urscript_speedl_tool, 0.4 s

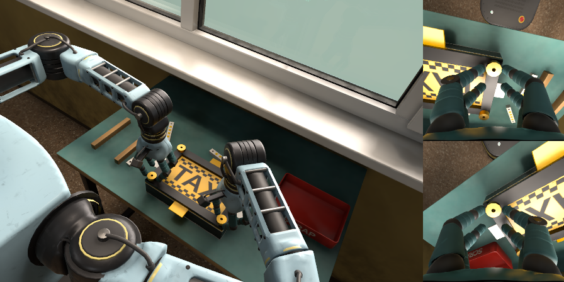R 107 652 379, 0 100 0, -45 0 89, 26, tips 19 -20 131, 19 22 131, -19 22 131, -19 -22 131. L -89 652 508, 0 100 0, -92 0 39, 26, tips 18 21 132, 19 -21 131, -19 -21 131, -19 21 131. Base. Camera 731, 7 72 69, 100 -10 0

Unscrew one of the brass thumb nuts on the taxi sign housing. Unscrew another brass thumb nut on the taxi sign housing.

speedl(in_tool([0.005, 0.019, -0.001, 0.00, 0.00, -0.97]), a=5) # right
rq_move(238) # right
set_thumb([0.000, 0.019, -0.008]) # right
set_index([0.000, -0.033, -0.011]) # right
set_middle([0.000, -0.033, -0.010]) # right
set_ring([0.000, 0.033, -0.010]) # right
speedl(in_tool([0.005, 0.017, 0.002, 0.00, -0.01, -0.95]), a=5) # left
rq_move(245) # left
set_thumb([0.000, -0.046, -0.021]) # left
set_index([0.000, 0.065, -0.032]) # left
set_middle([0.000, 0.063, -0.030]) # left
set_ring([0.000, -0.064, -0.030]) # left
set_base([0.000, 0.000, 0.000])
